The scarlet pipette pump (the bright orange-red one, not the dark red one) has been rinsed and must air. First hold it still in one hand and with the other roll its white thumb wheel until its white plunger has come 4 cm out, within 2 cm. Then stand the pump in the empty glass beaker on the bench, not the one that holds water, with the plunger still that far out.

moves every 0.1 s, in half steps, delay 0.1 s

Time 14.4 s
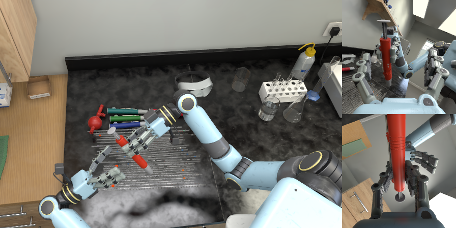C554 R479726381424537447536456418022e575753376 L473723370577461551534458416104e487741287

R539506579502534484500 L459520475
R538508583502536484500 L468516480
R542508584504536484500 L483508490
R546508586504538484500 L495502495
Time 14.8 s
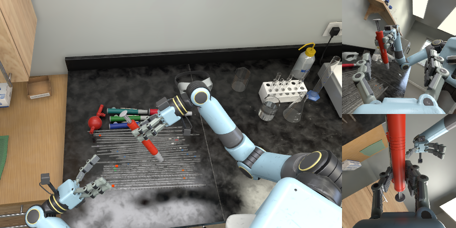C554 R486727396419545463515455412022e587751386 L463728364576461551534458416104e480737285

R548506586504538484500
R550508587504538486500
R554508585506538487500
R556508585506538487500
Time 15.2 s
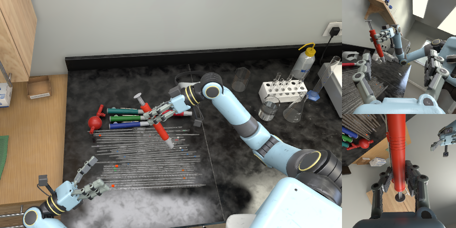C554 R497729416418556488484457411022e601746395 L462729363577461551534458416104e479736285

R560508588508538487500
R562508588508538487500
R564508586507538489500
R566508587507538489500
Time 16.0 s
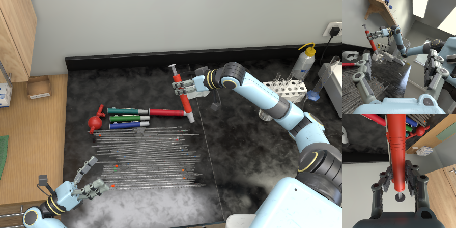C554 R523732452434567535434471431022e628728407 L462729363577461551534458416104e479736285

R578510586511540489500
R580510584513538492500
R582512585513538492500
R585512583515538492500
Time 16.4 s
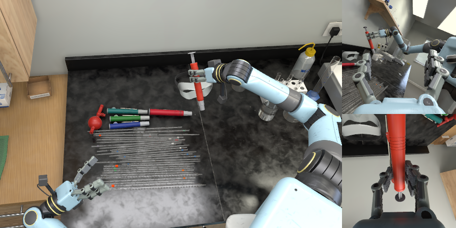C554 R538734469451566556416481449022e638719408 L462729363577461551534458416104e479736285

R587512583515538492500
R587510583515536492500
R589510581517536492500
R591510580517536494500
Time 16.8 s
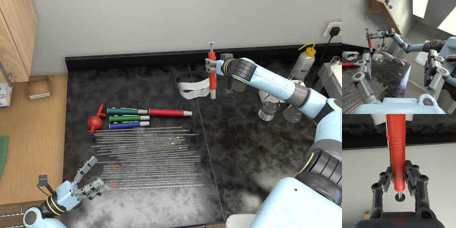C554 R556737486471562573405489471022e643713409 L462729363577461551534458416104e479736285

R593512580519536494500
R593510580519536492500
R591510578519536492500
R592508576521536492500
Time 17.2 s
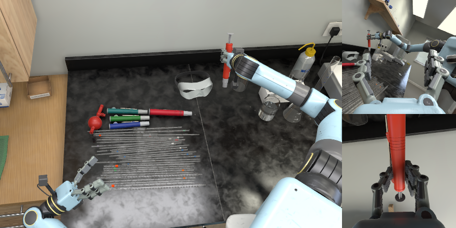C554 R574739503493553585400496494022e643714408 L462729363577461551534458416104e479736285

R592508574523536493500
R588506569521534492500
R570504555517526496500
R548504536512518497500
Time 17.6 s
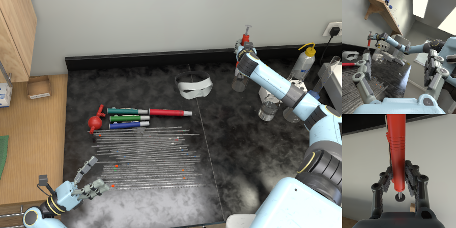C554 R593740519517540590402500518022e637721408 L462729364577461551534458416104e479736285

R524502517
R510502503502504498500
R500500498
hold
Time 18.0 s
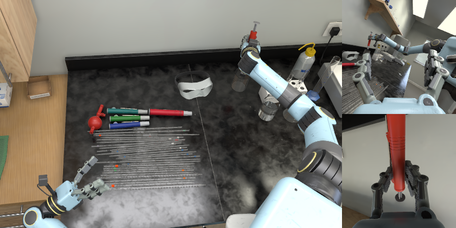C554 R599741524524534591403500526022e633723408 L462729364577461551534458416104e479736285

R498502500
R500514498
R500530496
R499550492
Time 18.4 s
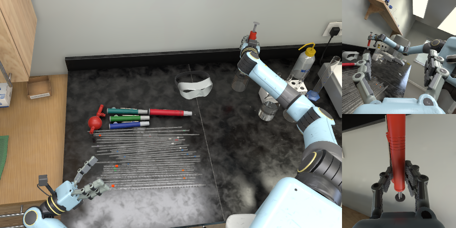C554 R599742524525534591404500526022e633724408 L462729363577461551534458416104e479736285

R497564490
R498572486
R496572483
R498566484
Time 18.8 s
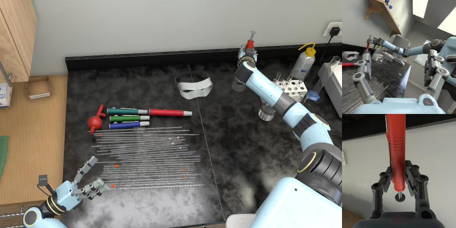C554 R599752522525534591404500526022e630730405 L462729364577461551534458416104e479736285

R497556488
R499540492
R499526494
R498512496
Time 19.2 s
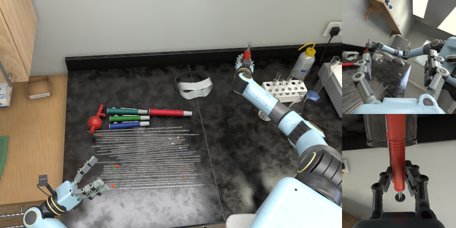C554 R598766520525534591404500526022e627735401 L462729364577461551534458416104e479736285

hold
hold
hold
R500500498500500500523
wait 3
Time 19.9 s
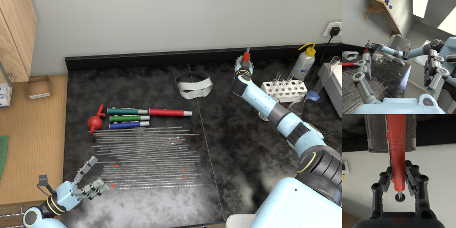C554 R598767519525534591404500526022e627736401 L462729363577461551534458416104e479736285

hold
hold
hold
hold
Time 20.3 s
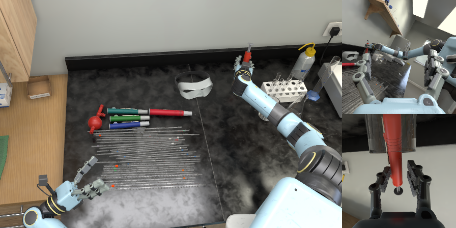C554 R598767519525534591404500526043e627736401 L462729364577461551534458416104e479736285

hold
hold
R499492494500500500510
R494480479
R489462458
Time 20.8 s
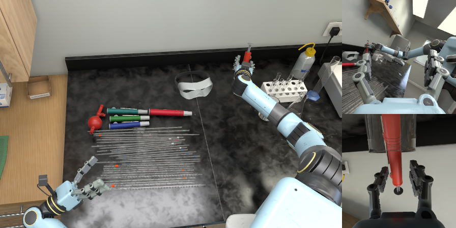C554 R598767519525534591404500526049e627736401 L462729364577461551534458416104e479736285

R485446440
R483438427
R481434425
R482442433
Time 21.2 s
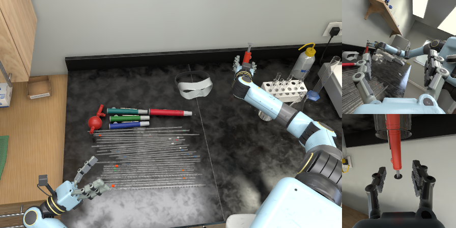C554 R595757508525534591403500526056e637732400 L462729363577461551534458416104e479736285

R486454448
R492470467
R496486485
hold
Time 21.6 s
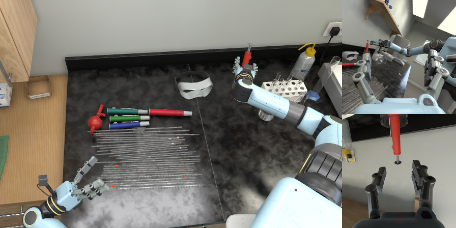C554 R592748497524534591403500526056e644725401 L462729363577461551534458416104e479736285

hold
hold
hold
R502498498
R502496498
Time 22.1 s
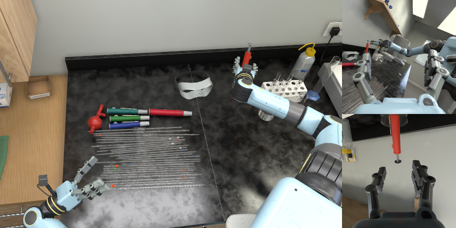C554 R592748496525534591404500526056e644725401 L462729363577461551534458416104e479736285

hold
hold
hold
hold
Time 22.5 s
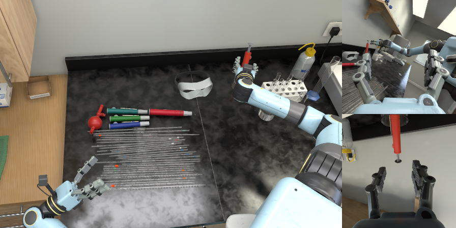C554 R592747496525534591404500526056e645724401 L462729363577461551534458416104e479736285

hold
hold
hold
hold
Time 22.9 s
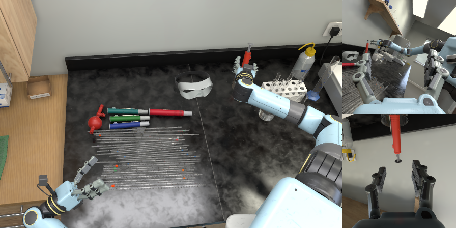C554 R592747496525534591404500526056e645724401 L462729363577461551534458416104e479736285

hold
hold
hold
hold
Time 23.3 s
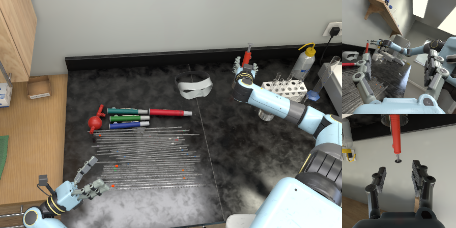C554 R592747496525534591404500526056e645724401 L462729363577461551534458416104e479736285

done
